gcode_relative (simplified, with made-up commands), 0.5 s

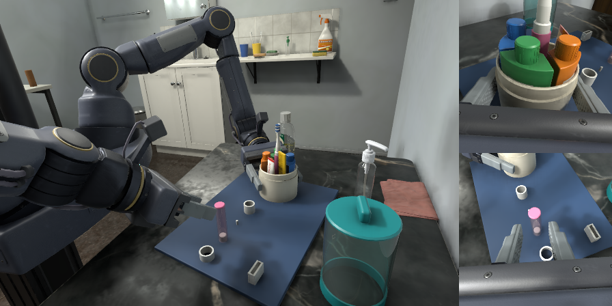R 389 -107 102, 50 59 -64, 76 -64 0, 34. L 513 92 43, 42 -87 -26, -90 -43 0, 89. Base. Camera 526 -466 365, -20 89 -41, 98 18 -8

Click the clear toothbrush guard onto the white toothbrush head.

T1 G91 G1 X11.5 Y12.8 Z-13.5
T2 G91 G1 X-0.3 Y0.1 Z0.2 A0.0 B0.0 C0.0 S81.0
M100 (base) 0.2 0.3 0.0
